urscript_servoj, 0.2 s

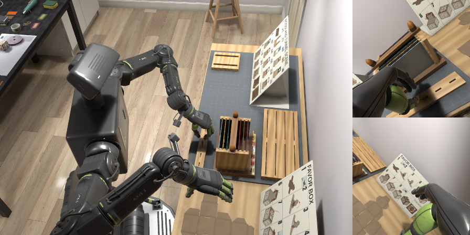R joints 16 114 13 122 104 -70 37, 373 -344 383, 0 0 -100, 100 0 0, 96, tips 15 -12 123, 21 106 124, 4 106 125, -13 107 122, -28 104 102. L joints 70 47 -88 131 36 -78 73, 403 104 101, 0 0 -100, -97 26 0, 16, tips 15 -32 124, 24 -62 125, 7 -63 125, -10 -40 66, -21 -39 59. Torso joints 464. Base. Camera 308 -893 1332, -1 67 -74, 100 -7 -7
servoj([0.2709, 1.9867, 0.2223, 2.1301, 1.8180, -1.2204, 0.6395]) # right
rq_move(0) # right
set_thumb([0.015, -0.012, 0.123]) # right
set_index([0.021, 0.106, 0.124]) # right
set_middle([0.004, 0.106, 0.125]) # right
set_ring([-0.013, 0.107, 0.122]) # right
set_little([-0.028, 0.104, 0.102]) # right
servoj([1.2187, 0.8156, -1.5289, 2.2938, 0.6339, -1.3529, 1.2800]) # left
rq_move(212) # left
set_thumb([0.015, -0.032, 0.124]) # left
set_index([0.024, -0.062, 0.125]) # left
set_middle([0.007, -0.063, 0.125]) # left
set_ring([-0.010, -0.040, 0.066]) # left
set_little([-0.021, -0.039, 0.059]) # left
set_torso([0.464])
set_base([0.000, 0.000, 0.0000])

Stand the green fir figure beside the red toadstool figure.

servoj([1.1902, 0.8129, -1.5466, 2.2808, 0.5875, -1.3339, 1.2771]) # left
rq_move(213) # left
set_thumb([0.015, -0.031, 0.124]) # left
set_base([0.000, 0.000, 0.0003])
